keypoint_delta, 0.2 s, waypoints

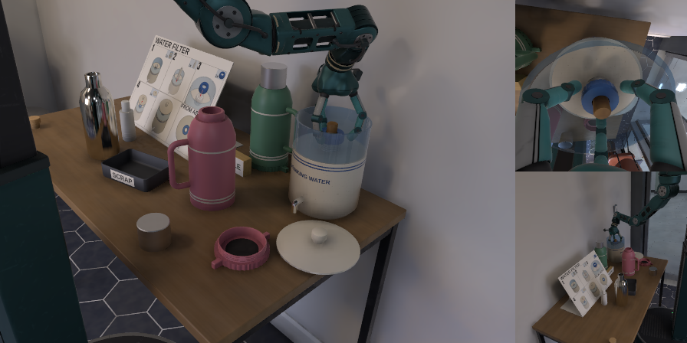R 184 386 888, 4 99 -12, 31 -13 -94, 67, tips 0 -43 152, 36 21 152, -36 21 152. Base. Camera 571, 2 48 87, 100 -4 0

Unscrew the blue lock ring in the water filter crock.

R507501500529501507440500493t500500500i500500500m499501500 B500500500
